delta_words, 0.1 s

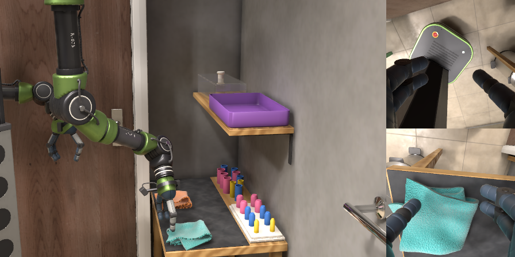R -79 683 1498, 4 100 2, -35 -1 94, 74, tips 0 -46 145, 12 44 146, -12 45 146. L -446 526 1688, 0 100 0, 98 0 -18, 56, tips 0 37 145, 12 -36 147, -12 -36 146. Base. Camera 1480, 0 24 97, 100 0 0

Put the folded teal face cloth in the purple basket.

R right 3 up 9 near 1 ccw 2 open 1t500500500i500500500m500500500 L right 0i500499500m500500500
